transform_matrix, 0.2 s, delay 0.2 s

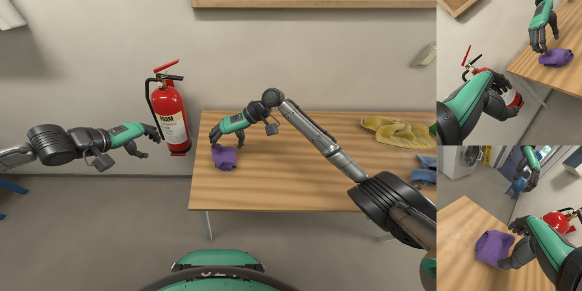R 478 -32 915, 2 9 -100, 1 100 9, 77, tips 15 1 124, 21 93 125, 4 93 125, -13 94 122, -28 93 108. L 438 223 951, 25 -15 -96, -83 48 -29, 44, tips 15 -18 124, 21 -77 125, 4 -76 125, -12 -77 121, -27 -78 109. Base. Head 0 43. Camera 126 0 1317, 66 0 -75, 0 -100 0
right matrix: -1.000 0.005 0.016 0.478 0.007 0.996 0.087 -0.032 -0.016 0.087 -0.996 0.915; gripper: 0.077; thumb: 0.015 0.001 0.124; index: 0.021 0.093 0.125; middle: 0.004 0.093 0.125; ring: -0.013 0.094 0.122; little: -0.028 0.093 0.108
left matrix: -0.502 -0.829 0.246 0.438 -0.865 0.478 -0.155 0.223 0.011 -0.291 -0.957 0.951; gripper: 0.044; thumb: 0.015 -0.018 0.124; index: 0.021 -0.077 0.125; middle: 0.004 -0.076 0.125; ring: -0.012 -0.077 0.121; little: -0.027 -0.078 0.109
base: 0.000 0.000 0.000
head: -0.001 0.751

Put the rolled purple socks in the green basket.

right matrix: -1.000 0.005 0.015 0.477 0.007 0.995 0.104 -0.036 -0.015 0.104 -0.994 0.911; gripper: 0.079; middle: 0.004 0.094 0.125; little: -0.028 0.095 0.107
left matrix: -0.503 -0.829 0.247 0.438 -0.865 0.478 -0.155 0.222 0.010 -0.291 -0.957 0.951; thumb: 0.015 -0.017 0.125
